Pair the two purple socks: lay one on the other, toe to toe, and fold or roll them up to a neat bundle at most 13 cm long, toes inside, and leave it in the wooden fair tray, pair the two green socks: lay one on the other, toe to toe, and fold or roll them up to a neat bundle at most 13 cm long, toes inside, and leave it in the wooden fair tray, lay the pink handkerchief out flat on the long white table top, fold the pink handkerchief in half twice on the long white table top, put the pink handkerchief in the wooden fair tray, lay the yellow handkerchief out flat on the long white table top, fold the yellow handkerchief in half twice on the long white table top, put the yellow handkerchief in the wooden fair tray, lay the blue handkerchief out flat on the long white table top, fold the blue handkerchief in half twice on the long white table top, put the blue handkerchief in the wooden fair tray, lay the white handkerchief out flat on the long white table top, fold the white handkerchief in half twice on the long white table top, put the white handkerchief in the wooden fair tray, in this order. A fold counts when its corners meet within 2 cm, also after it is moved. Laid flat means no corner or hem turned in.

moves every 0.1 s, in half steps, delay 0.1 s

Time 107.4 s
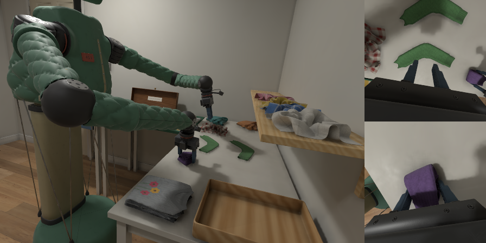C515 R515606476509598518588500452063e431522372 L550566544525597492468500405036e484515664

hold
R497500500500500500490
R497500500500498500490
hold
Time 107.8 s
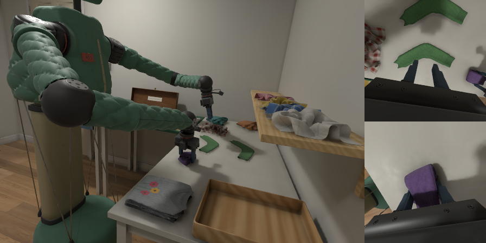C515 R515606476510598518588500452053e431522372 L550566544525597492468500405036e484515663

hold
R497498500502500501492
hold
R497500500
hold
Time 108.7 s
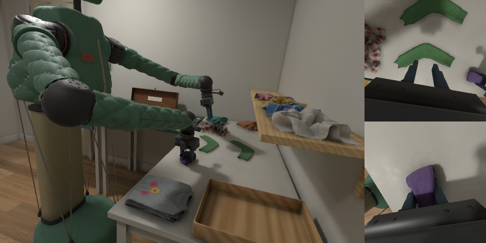C515 R515606476509598518588500452037e431522372 L550566544525597492468500405036e484515663

R497500500500500500491
hold
R496498499
hold
R497500500
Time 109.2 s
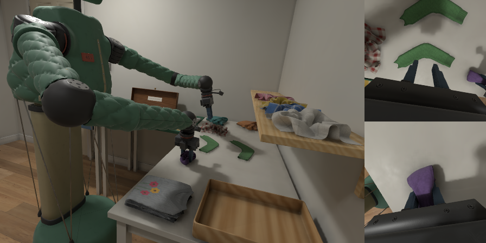C515 R515606476509598518588500452029e431522372 L550566544525597492468500405036e484515663

hold
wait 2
R497500500503500500496
hold
R498500499500500500500
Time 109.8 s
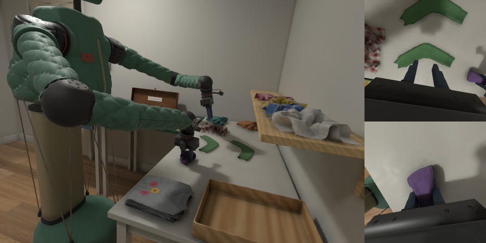C515 R515606476510598518588500452026e430522372 L550566544525597492468500405036e484515663

hold
hold
R497500500500500500495
hold
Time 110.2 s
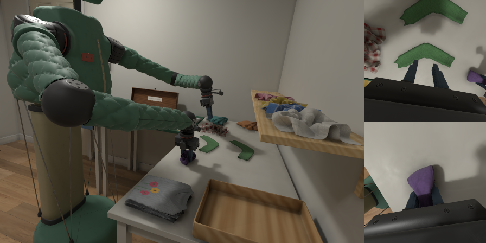C515 R515606476509598518588500452022e431522372 L550566544525597492468500405036e484515663

hold
R498494499
R497486497
R498474496503500500500
R497466495
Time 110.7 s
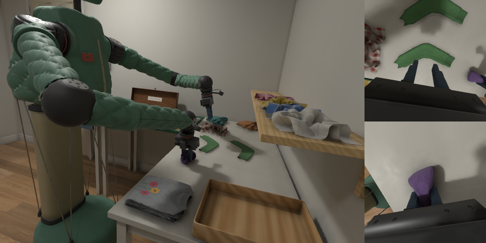C515 R515605476509598518588500452022e431522372 L550566544525597492468500405036e484515663

R499460489503508497500
R501458486503520497500
R505456478505526497500
R509452469505528497500
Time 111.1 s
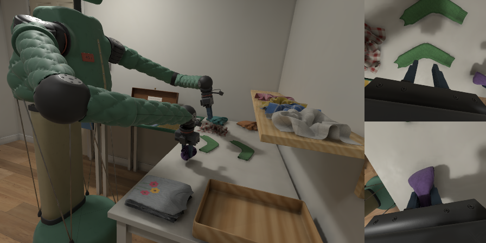C515 R515598474512597519585500447022e429519369 L550566544525597492468500405036e484515663

R513448459505530497500
R516444454505530497500
R512458463504522495500
R505478484
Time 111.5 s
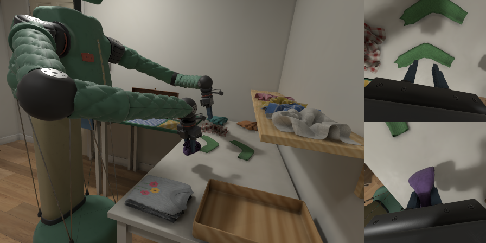C515 R519587465519596520570501429022e422515362 L550566544525597492468500405036e484515664

R500494497500502500500
hold
hold
hold
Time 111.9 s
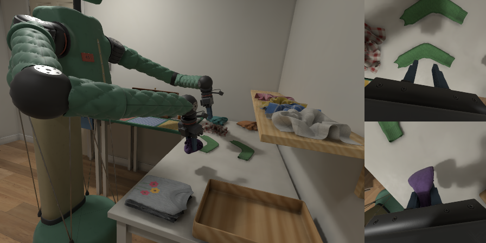C515 R519585464520596519569500427022e423515362 L550566544525597492468500405036e484515664

hold
R497496497
hold
hold
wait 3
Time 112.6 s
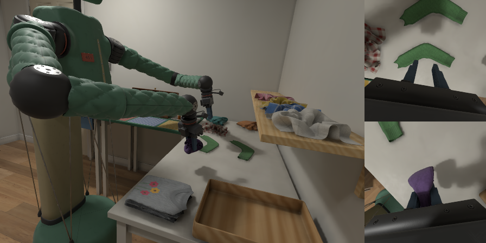C515 R519585464520596519569500427022e422515362 L550566544525597492468500405036e484515664

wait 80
R497496495501502498500
R501494470501512496500
R505492443503524493500
R507492428503530490500e463498473
R508492427503530490500
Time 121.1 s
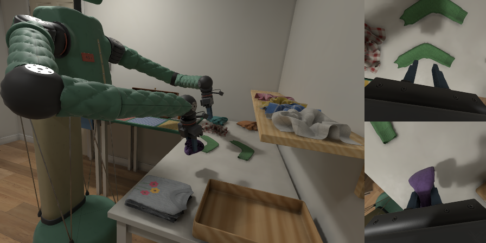C515 R520585459524595518562499422022e418515359 L550566544525597492468500405036e484515663

R512492428502528491500
R516492426502530491500
R516494426503530490500
R517496429503530490500
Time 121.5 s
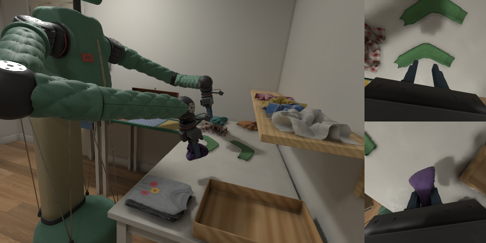C515 R523583441535593513542497409022e407515352 L550566544525597492468500405036e484515664

R520494424503530490500
R522494425503530490500e481504492
R522496425502530491500e485500493
R522496428502530491500
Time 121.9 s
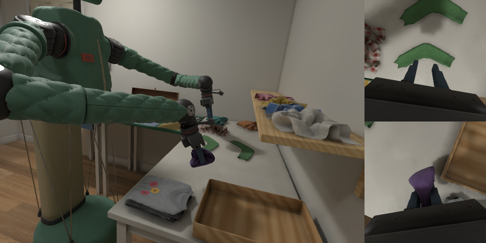C515 R527583428543590508523497403022e402515350 L550566544525597492468500405036e484515664

R525496425503530490500
R526496426503530490500
R526494426503530490500
R528496427502528491500
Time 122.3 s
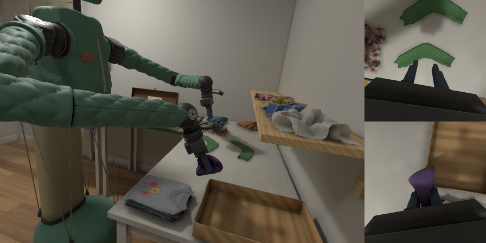C515 R533583412549587500502499400021e398516348 L550566544525597492468500405036e484515664

R529498426500524490500
R532498428498518490500e509504505
R536504426498516490500e512504507
R540506425496514489500e517508511
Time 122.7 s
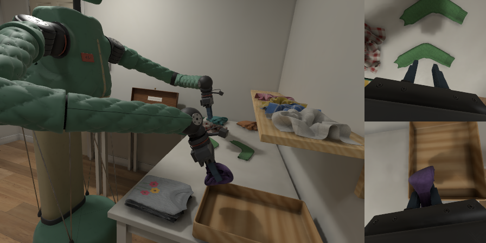C515 R540583395555583490483500401021e397516348 L550566544525597492468500405036e484515664

R542510426496514489500e521514515
R543512427498514490500
R547514425498514490500
R545512428498514490500
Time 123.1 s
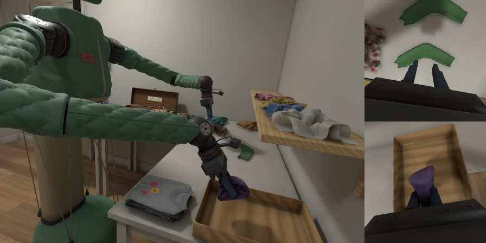C515 R549586381558580484474500403021e398518349 L550566544525597492468500405036e484515664

R528506456498510493500
hold
R497496500
hold
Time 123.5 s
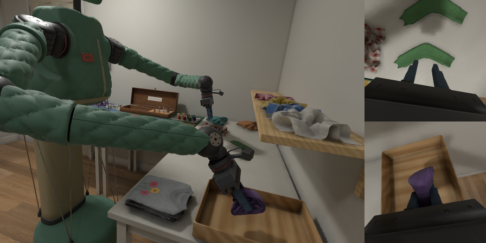C515 R555588371561577479468500405021e401520351 L550566544525597492468500405036e484515664

hold
hold
R499498502
R499498502
